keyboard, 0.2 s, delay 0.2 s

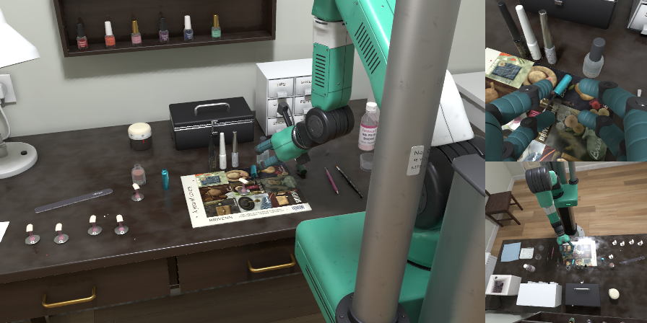R 59 629 1061, -43 67 61, 82 1 57, 25, tips 18 -20 146, 18 21 147, -18 20 146, -18 -20 146. Camera 1459, 0 52 85, 100 1 0

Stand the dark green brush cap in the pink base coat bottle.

> d26 f5 w16 e6
